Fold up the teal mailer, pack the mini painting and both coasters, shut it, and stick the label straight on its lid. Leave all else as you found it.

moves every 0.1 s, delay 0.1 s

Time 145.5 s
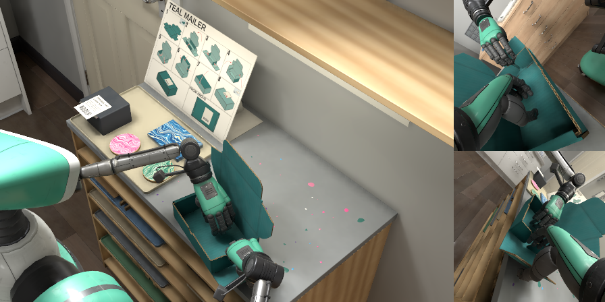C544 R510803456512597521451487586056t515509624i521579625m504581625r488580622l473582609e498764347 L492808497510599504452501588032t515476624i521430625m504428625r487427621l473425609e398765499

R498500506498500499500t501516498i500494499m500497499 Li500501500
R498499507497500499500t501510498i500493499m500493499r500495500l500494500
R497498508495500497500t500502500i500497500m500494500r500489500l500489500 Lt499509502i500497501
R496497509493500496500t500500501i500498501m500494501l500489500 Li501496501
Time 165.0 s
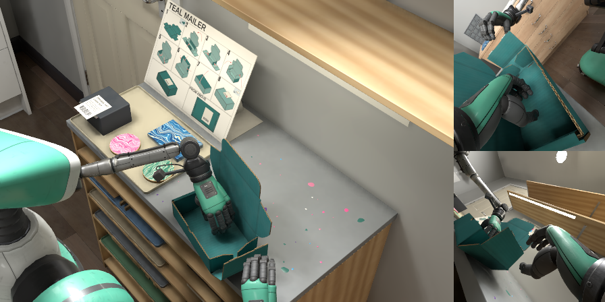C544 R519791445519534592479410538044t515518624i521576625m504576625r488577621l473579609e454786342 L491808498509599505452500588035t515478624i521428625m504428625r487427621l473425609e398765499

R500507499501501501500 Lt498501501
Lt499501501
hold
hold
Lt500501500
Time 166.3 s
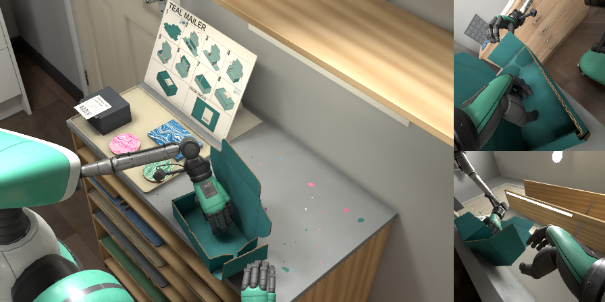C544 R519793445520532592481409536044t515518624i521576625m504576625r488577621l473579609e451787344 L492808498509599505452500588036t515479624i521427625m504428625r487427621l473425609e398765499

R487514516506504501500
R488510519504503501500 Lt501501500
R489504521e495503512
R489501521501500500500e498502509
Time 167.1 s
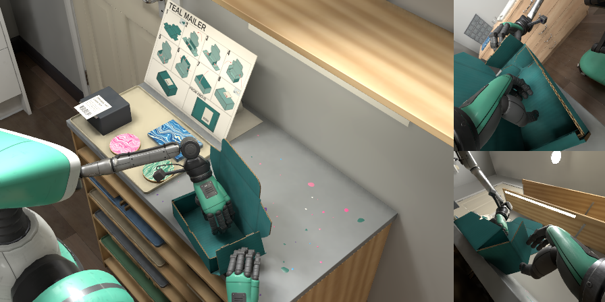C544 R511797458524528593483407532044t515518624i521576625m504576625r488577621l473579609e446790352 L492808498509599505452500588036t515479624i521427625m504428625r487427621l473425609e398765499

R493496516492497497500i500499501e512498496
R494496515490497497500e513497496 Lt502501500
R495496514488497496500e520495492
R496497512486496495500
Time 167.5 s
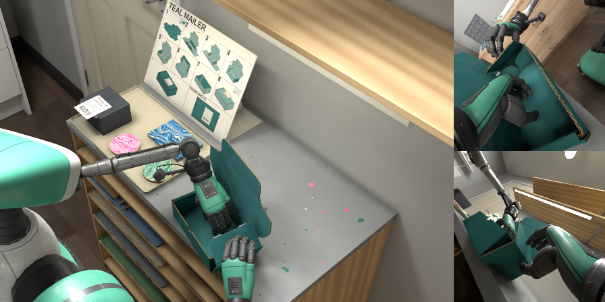C544 R508796465521538590477412542044t515517624i521576626m504576625r488577621l473579609e452789350 L492808498509599505452500588036t515479624i521427625m504428625r487427621l473425609e398765499

R496498511485496495500
R497497511485496495500
R497498511485496495500
R497498510486497495500
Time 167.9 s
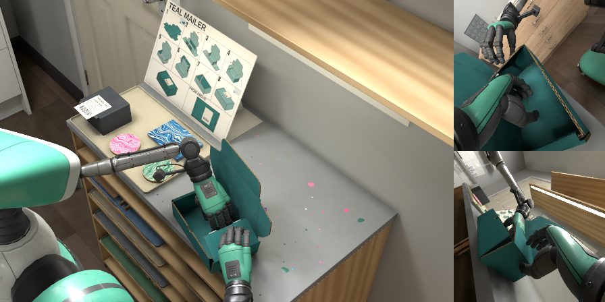C544 R506796469520554582469424558044t515517624i521576626m504576625r488577621l473579609e465784345 L492808498509599505452500588037t515480624i521427625m504428625r487427621l473425609e398765499

R498500508486498495500
R499501506486499494500i501500499 Lt500499500
R500503504487499494500
R499503504487499494500
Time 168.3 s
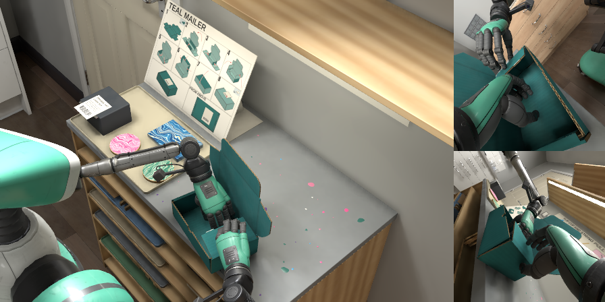C544 R506796472523568570461440570044t515517624i521576626m504576625r488577621l473579609e483775342 L492808498509599505452500588037t516480624i521427625m504428625r487427621l473425609e398765499

R499503504486499494500
R499503504486500493500 Lt500499500
R500504504486500494500t500505500i499496500m500495500r500495500l500496500 Lt500499501
R500505503486499497500
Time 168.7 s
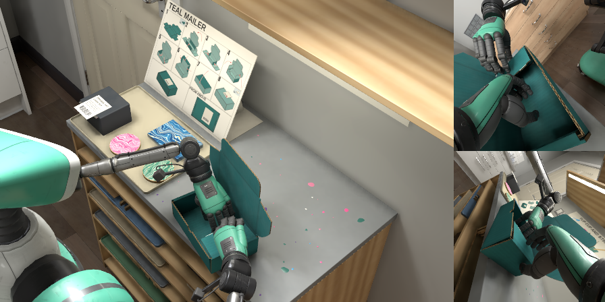C544 R506798473529577557456458579044t515517624i522576625m504576625r488577621l473579609e488772346 L491808498509599505452500588037t516480624i521427625m504428625r487427621l473425609e398765499

R500506501486498498500i500501500l500496500
R500506501486498498500t501506499i500497500m500499500r500496500l500496500 Lt500499500
R500507501486499499500t501506499
R500507501486499500500
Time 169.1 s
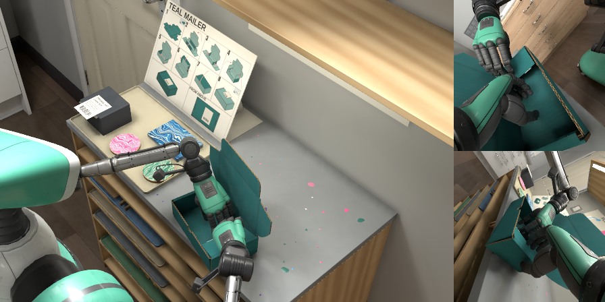C544 R506800473531585541453476585037t515521624i521575625m504572625r488571621l473574609e491772352 L491808498509599505452500588037t515479625i521427625m504428625r487427621l473425609e398765499

R499507500487499501500t501505500i500495500m500499500r500498500l500497500
R499507500488499502500m500498500r500498500
R499508501489499503500t501504500r500498500l500497500 Lt499498499
R499508501490499503500t500505499i501496499m500497499r500497500l500497500
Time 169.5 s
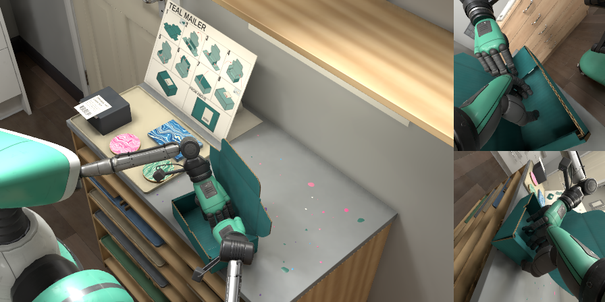C544 R506803473530592526452492587032t515525624i520572625m504571625r488568621l473570609e494771359 L491808498509599505452500588036t515479625i521427625m504428625r487427621l473425609e398765499

R500507500491499505500t500506499m500497500
R499506500492500507500t501507499i500496500
R499507500493500508500t501507499i500496500
R499506501495500509500t502508498i500495499m500498499r500499500l500498500
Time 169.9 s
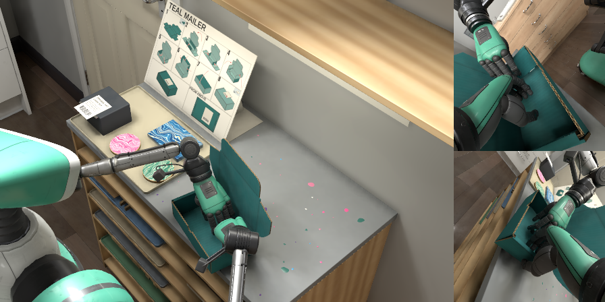C544 R505806472524596513451500587027t514527624i521569625m504568625r488566621l473568609e496770365 L491808498509599505452500588035t515478624i521427625m504428625r487427621l473425609e398765499

R499505500496500508500t502510498i500495499m500497499r500498500 Lt500500501
R500502499t502511497i500495499m500496499l500498500
R500501498t503512497i500495499r500498500
R501500498t502511497i500495499l500499500
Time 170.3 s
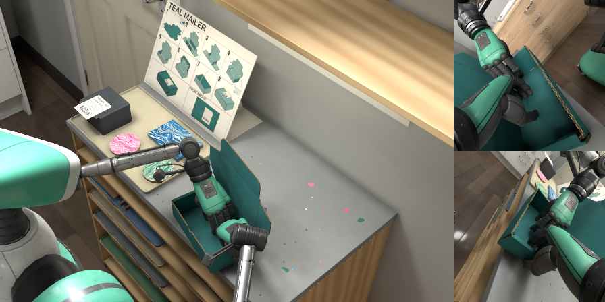C544 R505807472515599507452501587021t514530623i521566625m504566624r488564621l473566609e496769368 L492808498509599505452500588036t515479625i521427625m504428625r487427621l473425609e398765499

R501500498t502511497i500493498m500496499 Lt500500499
R502500497t502512497i500492498m500495499r500498499l500499500
R502500497t502513497i500491498r500497499
R502499496t502514496m500494498l500499500 Lt500502500
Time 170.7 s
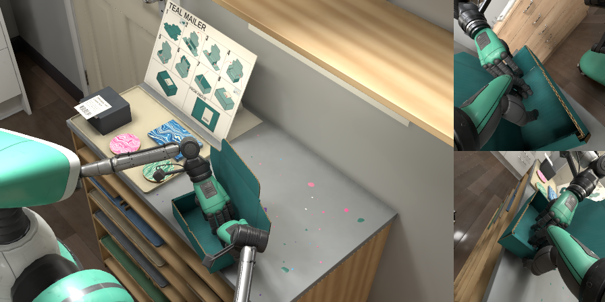C544 R505807471515599508451500587019t515532623i521566625m504566625r488564622l473565609e496769367 L491808498509599505452500588034t515477624i521427625m504428625r487427621l473425609e398765499

R502499497t502515496i500489498m500493498l500498500
R502499498t502517495i500488497m500492498
Rt502518494i499487496
R501498500t503520493i499486496m501491497r500497499l499498500
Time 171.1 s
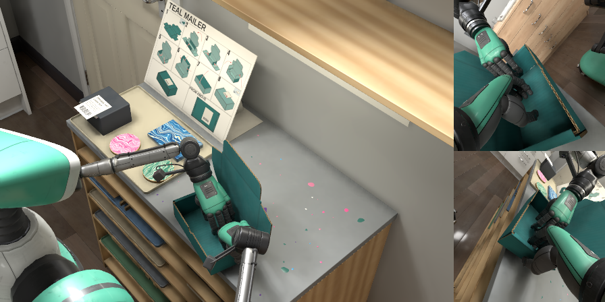C544 R506807470515599508451500587018t515532623i521566625m504565625r488563621l473563609e496769366 L492808498509599504452501588036t515478624i521427625m504428625r487427621l473425609e398765499

Rt503521492
Rt503522492i500485496m501490497 Lt501502501i500501501
Rt503524491i500485495m500490496
Rt503525490i499484495
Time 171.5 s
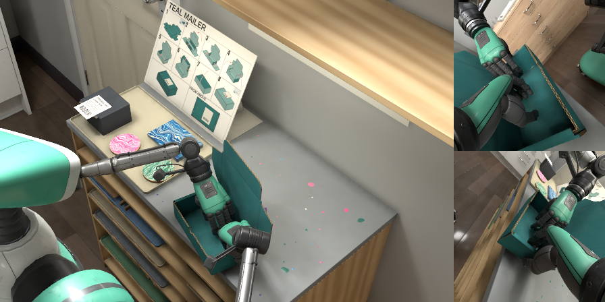C544 R506807470515599508451500587018t515532623i521565625m505565625r487563621l472561609e497769366 L492808498509599504452501588036t515479624i521427625m504428625r487427621l473425609e398765499

Rt503527489i499483494m500489495l500499500 Li500501500
hold
Rt503528488i500484494r500497499
R499498501 Lt500499500
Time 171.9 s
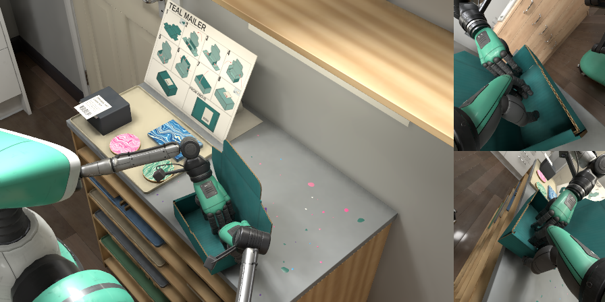C544 R506807470515599508451500587012t515535623i521562625m504562624r488561621l472560609e497769366 L492808498509599504452501588037t515481625i521429626m504428625r487427621l473425609e398765499

Rt503525489i499486495m500491497r500497500l500499500
Rt503523489i499486495m500491497r500499500 Lt500498499i500497500
R499498501t503525488i499485494r500498500l500498500 Lt500498499
Rt504527487i499484494m501490496r501497499l500498500 Lt500498499i500496500
R499499500t504529486i499483493m501490496
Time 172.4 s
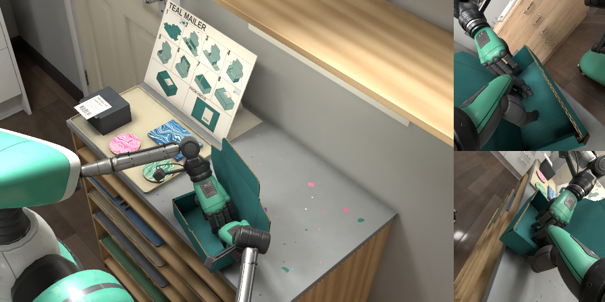C544 R506806470515599508451500587004t515539622i521558624m504558624r487559621l472559609e497769366 L492808498509599504452501588035t515479624i521430625m504428625r487427621l473425609e398765499

R500501500t504530485m501489495l501497499 Li500495501
R500504500t504531484i499482492m500488495
R500505500t504532483i498481492 Li500495501
R500505499
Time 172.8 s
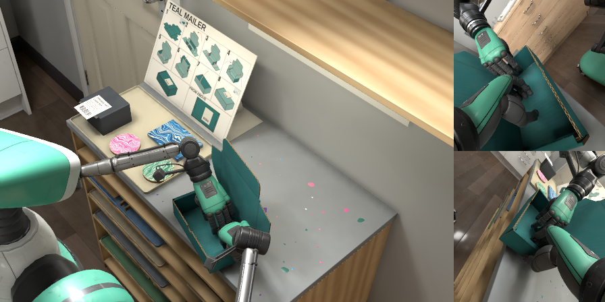C544 R506807470515599508451500587003t516539622i522557624m504558624r488559620l473558609e496769366 L491808498509599504452501588035t515478624i521428625m504428625r487427621l473425609e398765499

R500507499500500500500t504534481i498480491m501488494r500497499
R501508499
R501508499t505535480
hold
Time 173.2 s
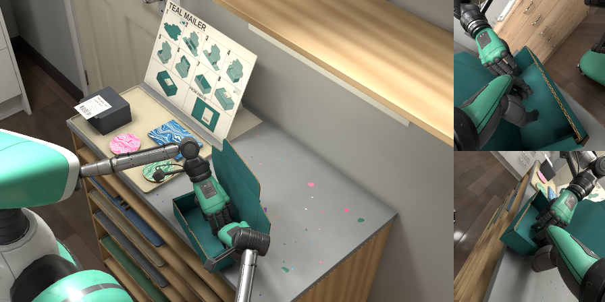C544 R506807470515599509451500587003t515539622i519557624m504557624r488558620l472557609e496769366 L491808498509599504452501588036t515478624i521426626m504428625r487427621l473425609e398765499

Li500499500
hold
Rt504526488i501485494m500491496l501499500 Li501500500
R501507499t501508497i501496498m500497499r500499500
R500506499t500499500i500501500m500501500r500501500l500501500
R500505499t500499500i499501500m501501500r500502500l500502500 Li500501500
R500503499t500499500i499502500m500502500r500503500l500503500
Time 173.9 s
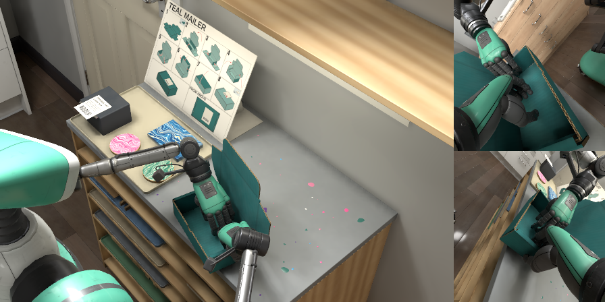C544 R506807470515599509451500587005t515538623i519558624m504558624r488558620l472558609e496769366 L491808498509599504452501588036t515478624i521426625m504428625r487427621l473425609e398765499

R500500499t500498500i499502500m500502500r500503500l500503500
R499498499t500492500i500507500m500507500r500507500l500508500 Li499502500
R499496499t501485501i501513501m500513501r500512501l500512500
R500493500t501482502i502517501m500516501r500513501l500517500
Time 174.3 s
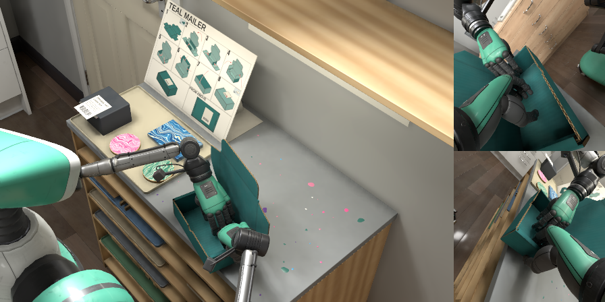C544 R506808470515599508451500587012t514535623i518562624m504562624r488563620l472562609e496769365 L491808498509599504452501588036t515478624i521426625m504428625r487427621l473425609e398765499

R500488500i502511501r500511501l500513500
R500482500500501500500t500492501r500507500l501509500 Li500502500
R500476500499502501500i501501500
R500473499499502502500l501501500
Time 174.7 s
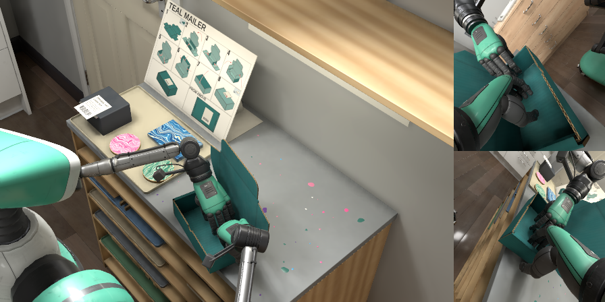C544 R505803469515599508451500587045t515517625i520577626m504577625r488577621l472579609e497768365 L492808498509599504452501588036t515478624i521427626m504428625r487427621l473425609e398765499

R500473496498501503500 Lt500501501
R500474493498501504500
R502480490498500505500
R502488488497500505500
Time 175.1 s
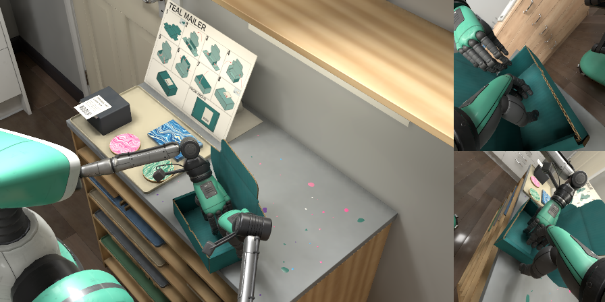C544 R505792468511599506454500589046t515516625i521577625m504578625r488578621l473580609e500765366 L492808498509599504452501588036t515479624i521428626m504428625r487427621l473425609e398765499

R502495487497500504500
R502500487498500504500
R501507492 Lt499501500i500499500
R501511497
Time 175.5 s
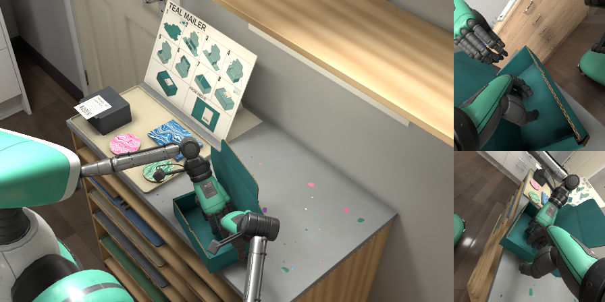C544 R506789463505600503453500588046t515516625i521577625m504578625r488578621l473580609e501764363 L492808498509599505452500588035t515478625i521428626m504428625r487427621l473425609e398765499

R500513500
R500512500
R500512500
R500511500 Lt499502499
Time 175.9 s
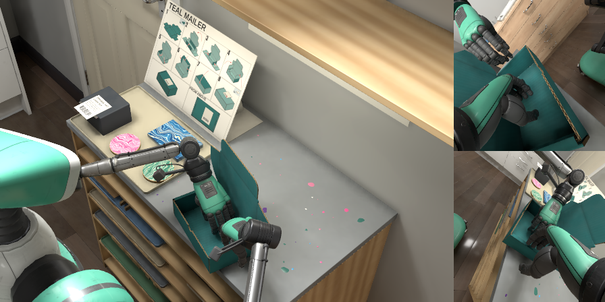C544 R506794462504600502453500588046t515516625i521577625m504578625r488578621l473580609e500765362 L491808498509599505452500588035t515478624i521428625m504428625r487427621l473425609e398765499

R500514500
R500517499i500502501 Lt500501500i501499500
R501517498
Ri501503501
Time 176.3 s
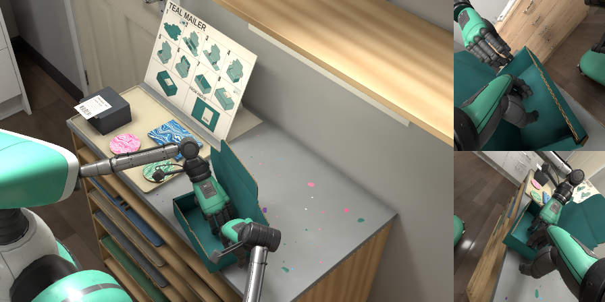C544 R506795463504600505453497588045t515516625i521576625m504577625r488578621l473580609e499766362 L491808498509599505452501588037t514480624i521428625m504428625r487427621l473425609e398765499

Ri501504501 Lt501499500
hold
Ri501504502
hold
R501513499t500501499r500498500l500499500 L502500501
R501506499497500499500t500506499i500500501m500499500 L503499499502501497500
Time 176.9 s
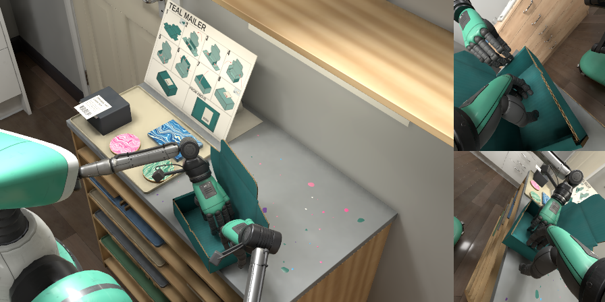C544 R506795462503600506453496588046t515516625i521576625m504578625r488578621l473580609e499766361 L491808498509599504452501588036t515479624i522428625m504428625r487427621l473425609e398765499

R500498499498501500500t501511498i500497500m500497499l500499500 L505497496504502494500i499500500
R500491499500503501500t500500501i501500500m500499500 L506496495504502493500
R499484497502505502500t500497501i500501500 L507496493503501494500
R499482493504509504500i500502500 L509497492502501497500
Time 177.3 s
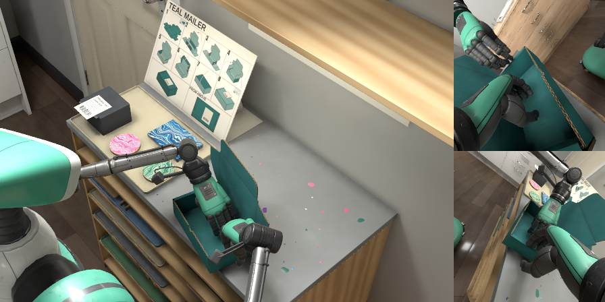C544 R506794462502600506455496589037t516523624i521574625m504576625r488577621l473579609e499766361 L493807497516598508453500588036t515479624i521427625m504428625r487427621l473425609e396766499

R499483490505513507500 L512499493501500499500
R499485488505515509500t500499500 L515499499500497500500
R503486490505515509500 L514501504500495500500
R514487494505513509500 L514500508500494500500
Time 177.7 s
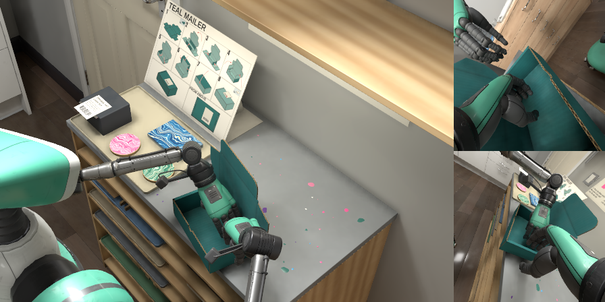C544 R505786459495599512471487595043t515518625i521576625m504577625r488576621l473579609e498766354 L498807495518598510453500588036t515479624i521427625m504428625r487427621l473425609e399765497

R525487499505511510500 L513500508500494500500
R532487501505510510500 L514500508500494500500
R533487502505509510500 L514500508500493500500
R532487502505509510500 L514500507500493499500
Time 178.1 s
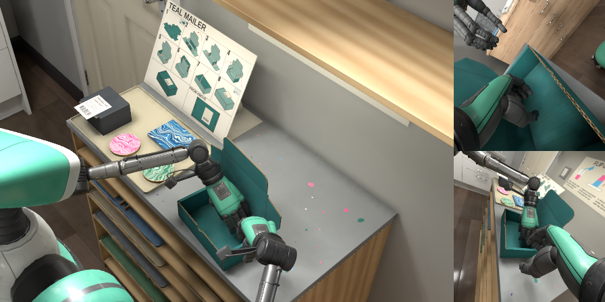C544 R513781458484596521490477597043t515518625i521576625m504577625r488576621l473579609e497766351 L503807498517598511446500584036t515479624i521427625m504428625r487427621l473425609e404763496

R532487502505510510500 L511500507501494499500
R532488501505510510500 L505499508501496500500
R533489503505510510500 L498499508500497500500
R536490508505511510500 L491499509
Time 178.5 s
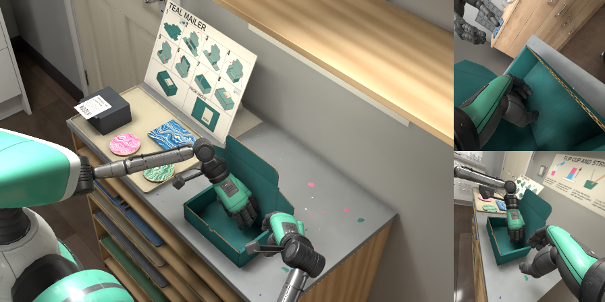C544 R526776459474592530507470595043t515518625i521576625m504577625r488576621l473579609e499765354 L508807501516598513439500579036t515479624i521427625m504428625r487427621l473425609e407762495

R538493514504512510500 L487499508
R541495519504512511500 L490499505
R539497521503512511500
R525498514 L500500500
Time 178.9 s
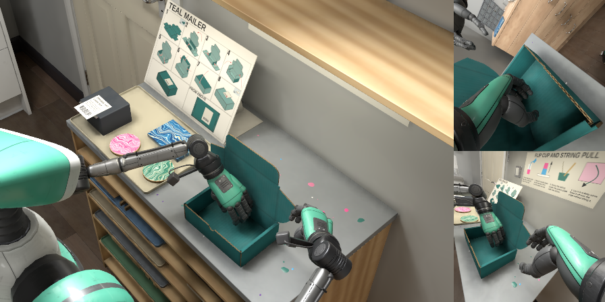C544 R542772465466585541526467591043t515518625i521576625m504577625r488576621l473579609e501763363 L504806504517598513438500578036t515479624i521427625m504428625r487427621l473425609e403763497

R509500505500503502500
hold
hold
hold
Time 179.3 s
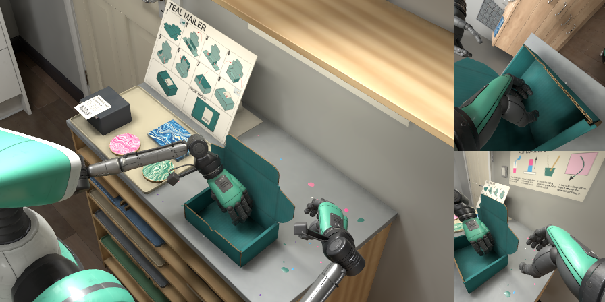C544 R548772469463582544534468588043t515518625i521576625m504577625r488576621l473579609e503761368 L504806504516598513438500578036t515479624i521427625m504428625r487427621l473425609e403763497

hold
R501500500
R501501500
hold
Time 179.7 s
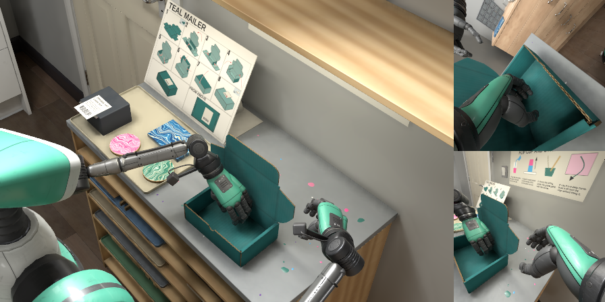C544 R548772469463582544534468588043t515518625i521576625m504577625r488576621l473579609e503762368 L504806504517598513438500578036t515479624i521427625m504428625r487427621l473425609e403763497

hold
R502499502 L499500500500499501500
R512499515500498500500 L496501503498497503500
R523500529501496499500 L492502505496495506500
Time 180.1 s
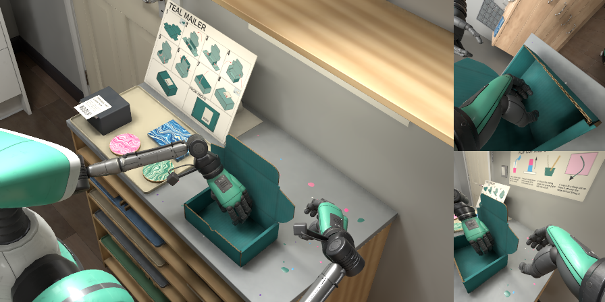C544 R548772469463582544534468588043t515518625i521576625m504577625r488576621l473579609e503761369 L504806504516598513437500578036t515479624i521427625m504428625r487427621l473425609e403763497

R525500537500496499500 L492504507495495506500
R520500537500497499500 L494507505496496505500
R504500533500498499500 L496510503497498503500
R489501530 L497511501498499501500
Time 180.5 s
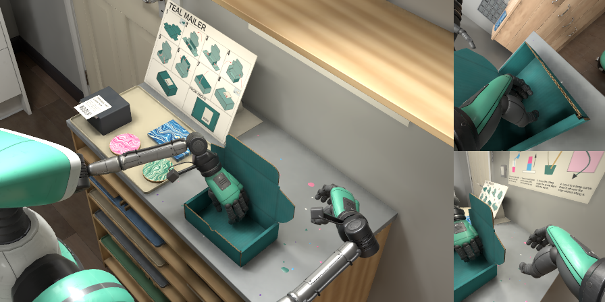C544 R557772482461582542529468590043t515518625i521576625m504577625r488576621l473579609e506750387 L501808506508599508432500574036t515479624i521427625m504428625r487427621l473425609e403762498

R479503528 L497512501
R477503527500500500500
R480503518 Li501501500
R485502506
